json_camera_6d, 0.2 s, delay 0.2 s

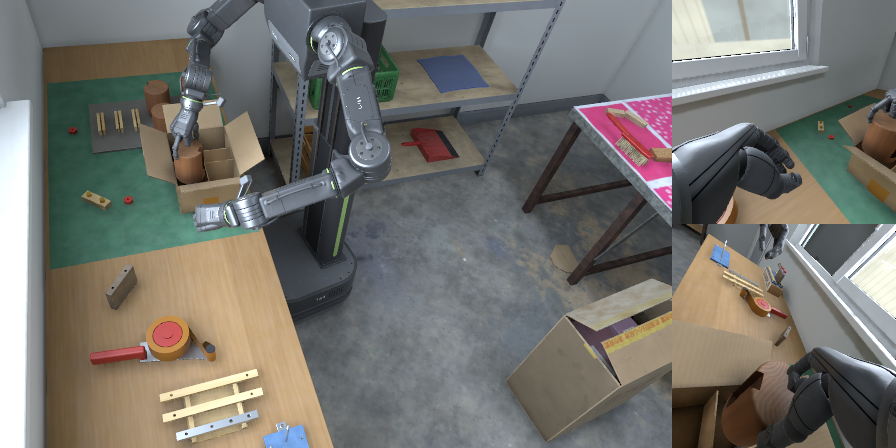R -436 -229 1566, -11 64 76, -37 68 -63, 53, tips 10 -2 104, 17 35 53, 3 92 105, -9 32 50, -18 32 45. L -319 -25 1330, -20 8 98, 98 -4 20, 7, tips 17 -29 105, 18 -49 105, 3 -49 105, -11 -50 102, -23 -57 92. Base. Camera 1336, 12 -64 -76
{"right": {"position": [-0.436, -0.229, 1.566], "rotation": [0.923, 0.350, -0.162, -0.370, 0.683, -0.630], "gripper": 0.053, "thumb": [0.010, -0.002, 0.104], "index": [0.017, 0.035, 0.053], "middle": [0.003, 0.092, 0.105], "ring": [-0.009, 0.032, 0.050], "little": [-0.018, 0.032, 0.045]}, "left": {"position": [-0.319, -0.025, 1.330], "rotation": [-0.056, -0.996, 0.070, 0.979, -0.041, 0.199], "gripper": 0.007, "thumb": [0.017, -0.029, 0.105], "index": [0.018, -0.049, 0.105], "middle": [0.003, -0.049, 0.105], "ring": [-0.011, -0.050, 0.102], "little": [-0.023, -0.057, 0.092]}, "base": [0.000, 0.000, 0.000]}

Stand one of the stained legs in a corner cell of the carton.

{"right": {"position": [-0.438, -0.221, 1.573], "rotation": [0.922, 0.351, -0.162, -0.370, 0.683, -0.630], "gripper": 0.038, "thumb": [0.010, 0.016, 0.105], "index": [0.017, 0.035, 0.054], "middle": [0.003, 0.075, 0.107], "ring": [-0.008, 0.031, 0.050], "little": [-0.017, 0.031, 0.046]}, "left": {"position": [-0.319, -0.025, 1.330], "rotation": [-0.056, -0.996, 0.070, 0.979, -0.041, 0.199], "gripper": 0.008, "thumb": [0.017, -0.029, 0.105], "index": [0.018, -0.049, 0.105], "middle": [0.003, -0.049, 0.105], "ring": [-0.011, -0.050, 0.102], "little": [-0.023, -0.057, 0.092]}, "base": [0.000, 0.000, 0.000]}
